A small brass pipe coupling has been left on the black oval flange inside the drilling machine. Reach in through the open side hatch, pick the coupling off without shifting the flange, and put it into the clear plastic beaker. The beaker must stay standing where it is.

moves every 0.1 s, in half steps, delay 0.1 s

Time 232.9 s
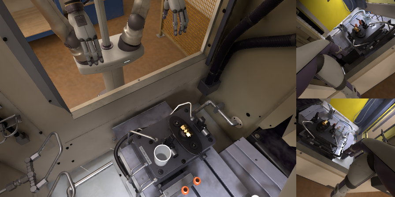C556 R451638403500600500546500411106t516488636i528615637m506616638r482616634 L532637448501600500455500589105t517512636i528385637m505384638r482384634

hold
Rm500498500
Rm500480500r501490502
Rm500458495r504459498
Rm500436476r506431479
Rm500441461r505432459
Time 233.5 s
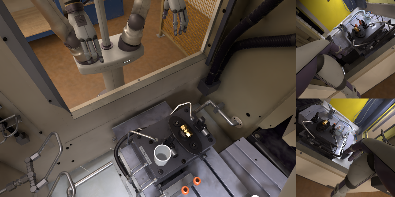C556 R451638403500600500546500411089t516488636i528615637m505573632r486575632 L532637448501600500455500589105t517512636i528385637m505384638r482384634

Rm500464467r503459464
Rr501483474
Rm500497494r500494487
Ri500499500
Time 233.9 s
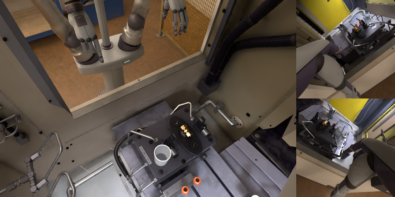C556 R451638403500600500546500411072t517488636i528615637m506537599r489532592 L532637448501600500455500589105t517512636i528385637m505384638r482384634

R507502496498496501500t500506501i499494501
R516506492497490504500t500511501i499488501
R533514485497482506500t500513501i499486501
R554522479494470510500t500512500i499489500
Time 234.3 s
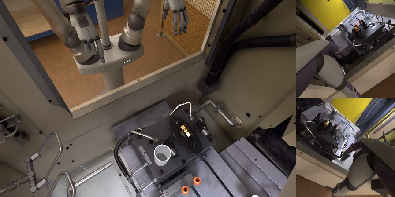C556 R455639401497600498552500415055t517498637i527603639m506537598r489531589 L532637448501600500455500589105t517512636i528385637m505384638r482384634

R569528473489462513500t500512500i499490500
R579530470486458512500t500511500i499490500
R585534469485456510500t500512500i499490500
R586534471482454509500t500511500i499490500
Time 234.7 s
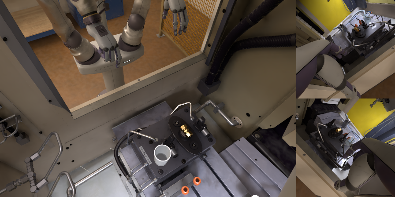C556 R471646394490599487576499435035t517512637i526590639m506537598r489531589 L532637448501600500455500589105t517512636i528385637m505384638r482384634

R586534471480454508500t500510500i499489500
R588534470479454507500t500502499i500496499r500500499
R588534470478456505500t501512498i499487497m500498496r500499496
R586534471478458505500t500501500i500498500m500499500r500499500
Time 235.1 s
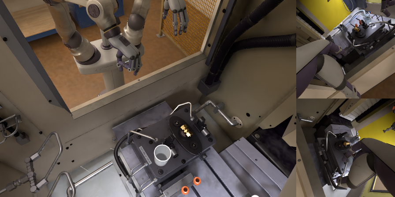C556 R491653387492595469594497465021t517521636i525580638m505536598r489531587 L532637448501600500455500589105t517512636i528385637m505384638r482384634

R586536471475458504500t500503500i500494500m500499500r500499500
R586536471472458503500t500510499i499489498m500499497r500499497
R585536469470458502500t499499500i500503500m500501501r500501501
R583536468468460503500t500496501
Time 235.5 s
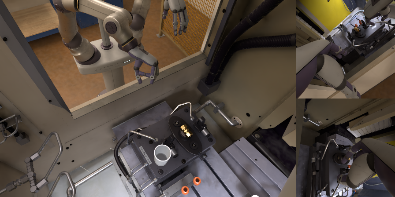C556 R510661379501586449600497497007t517529636i524571637m505535596r489530585 L532637448501600500455500589105t517512636i528385637m505384638r482384634

R579536466465462502500
R578538464463462503500
R570536461462466501500t500499500
R566536462461468502500
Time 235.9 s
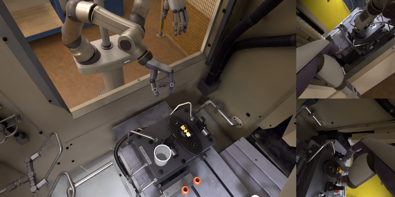C556 R527668371516570431597502524019t517522637i525580638m505536598r489531588 L532637448501600500455500589105t517512636i528385637m505384638r482384634

R554534461462470504500
R547532460463474503500
R534528462465480502500
R526524468471484504500
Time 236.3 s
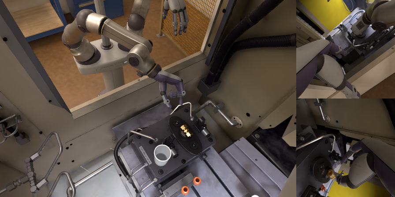C556 R538675362529550418590514540019t517522637i525580638m505536598r489531588 L532637448501600500455500589105t517512636i528385637m505384638r482384634

R515516477479488504500
R509510482486492503500
R503504489491496500500
hold
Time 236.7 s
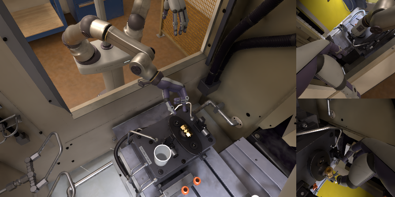C556 R541677358533541415587521544019t517522637i525580638m505536598r489531588 L532637448501600500455500589105t517512636i528385637m506384638r482384634

hold
R500502500
R502512490
R506524477
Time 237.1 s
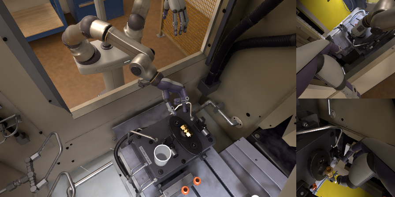C556 R541678357533540415587521544019t517522637i525580638m505536598r489531588 L532637449501600500455500589105t517512636i528385637m505384638r482384634

R509532466
R509536461
R510534459
R512526462
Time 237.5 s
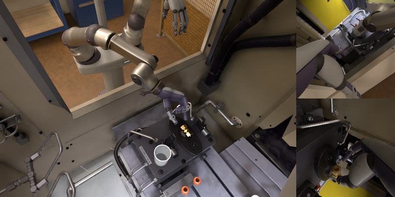C556 R543685349533541415587521544019t517522637i525580638m505536598r489531588 L532637448501600500455500589105t517512636i528385637m505384638r482384634

R510518472
R506512481
R503506489
hold
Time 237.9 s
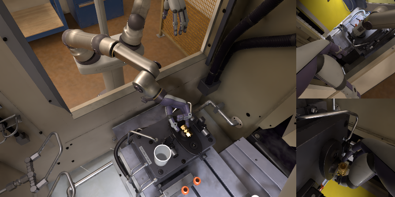C556 R544688344533541415587521544019t517522637i525580638m505536598r489531588 L532637448501600500455500589105t517512636i528385637m506384638r482384634

R500498500
hold
Rt500503500i500501500
Rt500505500
Rt500505500
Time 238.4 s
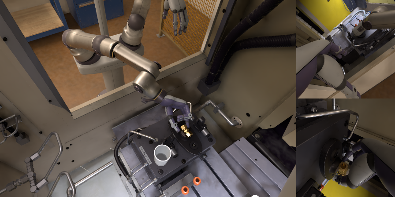C556 R544688344533540415587521544018t517525637i525581638m506536598r489531588 L532637448501600500455500589105t517512636i528385637m505384638r482384634

Rt500505500i500501500
Rt500504500
Rt499504500
Rt499504500i500501500
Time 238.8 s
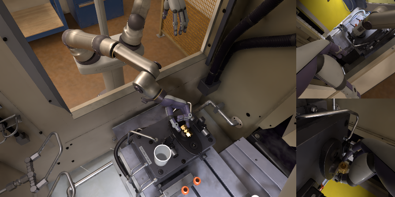C556 R544688344533540415587521544013t517530637i525582638m505536598r489531588 L532637448501600500455500589105t517512636i528385637m505384638r482384634

Rt500504500
Rt500504500
Rt500504500
Rt500504500
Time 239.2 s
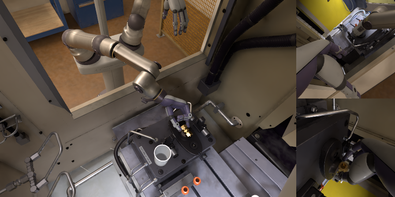C556 R544688344533540415587521544008t516534637i525582638m506536598r489531588 L532637448501600500455500589105t517512636i528385637m505384638r482384634

Rt500504500
Rt500504500
Rt500502499i500497500
Rt500503499i499496500m500498495r500498495
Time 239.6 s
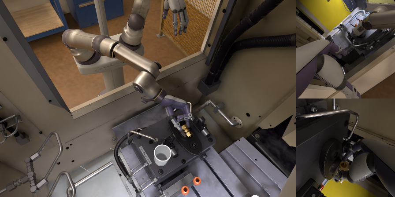C556 R544688344533540415587521544006t517537637i525582638m506537599r489531588 L532637448501600500455500589105t517512636i528385637m506384638r482384634

Ri500497500
Rt500503499i500497500m500498495r500499495
Rt500507498i499494499m500498495r500499496
Rt501513496i499487497m500498495r500499495
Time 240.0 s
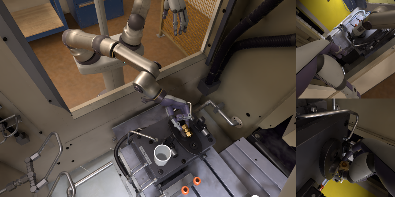C556 R544688344533540415587521544002t517539636i525579638m506535594r489529582 L532637448501600500455500589105t517512636i528385637m506384638r482384634

Rt500511497i499490498m500498495r500499495
Ri499490498m500498495r500499495
R500496500t501511497i499490498m500498495r500499495
R500492500m500498495r500499495
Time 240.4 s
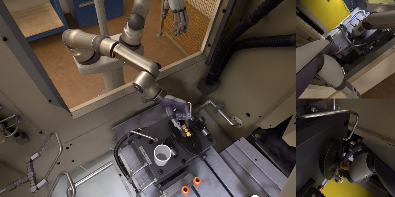C556 R544688344533541415587521544000t517540636i525578638m505534591r489528576 L532637448501600500455500589105t517512636i528385637m505384638r482384634

R500492500i499489498m500498495r500500495
hold
Rm500499495r500501497
hold
R500498500m500499495
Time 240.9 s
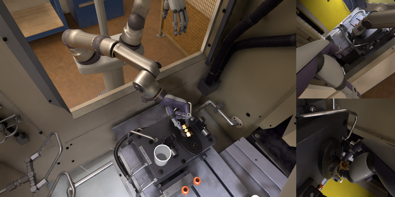C556 R544687344533541415587521544000t517539636i525577638m506533587r489528570 L532637448501600500455500589105t517512636i528385637m505384638r482384634

R498490501m500499495
R497480504
R492464506503500496500m500499495
R487450505506504495500t501514495i499487496m500499495
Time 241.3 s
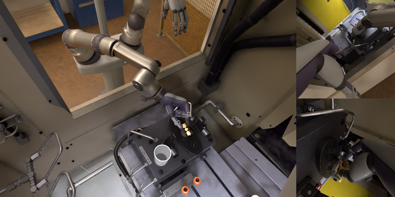C556 R544683345534541415588520544000t517540636i525577638m505532583r489528570 L532637448501600500455500589105t517512636i528385637m506384638r482384634

R479440499512512489500t501517494i499484495
R478438496520520483500t502519493i499481494m500500497
R474444489528528476500t503522492i498479494
R473452482534532474500t504524490i498477492
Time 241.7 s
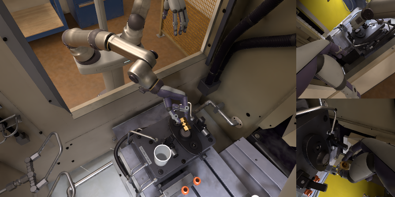C556 R539670344527550418594503533000t515540636i525577638m505532581r489528570 L532637448501600500455500589105t517512636i528385637m506384638r482384634

R470458477536534470500t504525490i498475492
R471464474537538467500
R473472474538538465500t505525490
R475478473538538465500
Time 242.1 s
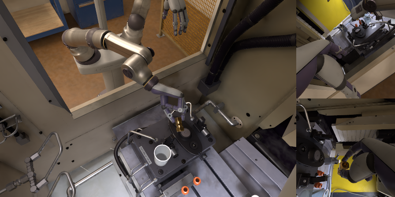C556 R532663339520566428596474503000t515541636i525576638m506532581r489528570 L532637448501600500455500589105t517512636i528385637m506384638r482384634

R474482471538536465500
R475486470539538462500
R474490466538538460500
R475492470538538460500
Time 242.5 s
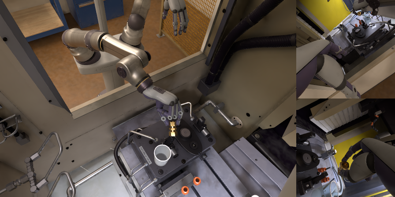C556 R526661334522580444582453466000t515541636i525576638m506532581r489528570 L532637449501600500455500589105t517512636i528385637m505384638r482384634

R475496468538538460500
R476498467537538458500
R476502467535540459500
R477504469535540459500
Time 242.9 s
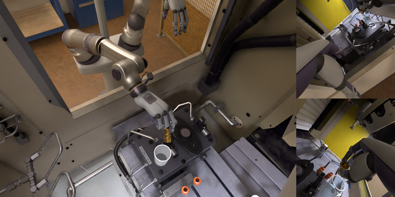C556 R521661328534585459551447432000t515540636i525576638m506532581r489528570 L532637449501600500455500589105t517512636i528385637m506384638r482384634

R480510470534540458500
R481512472533540458500
R484516474529540460500t507525490
R488518477527538461500
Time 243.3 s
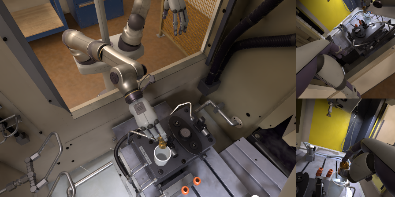C556 R517663322549581468512458410000t515540636i525576638m505532581r489528570 L532637448501600500455500589105t517512636i528385637m505384638r482384634

R494518480523532466500
R496518484518528473500
R499514489512520480500
R502510495507512487500
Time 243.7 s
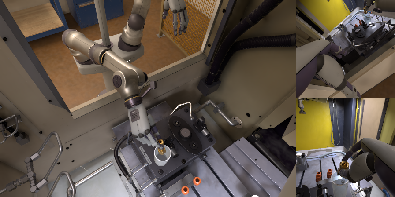C556 R517667318559574468485471405000t516540636i525576638m505532581r489528570 L532637448501600500455500589105t517512636i528385637m505384638r482384634

R501504497503506494500
hold
hold
hold
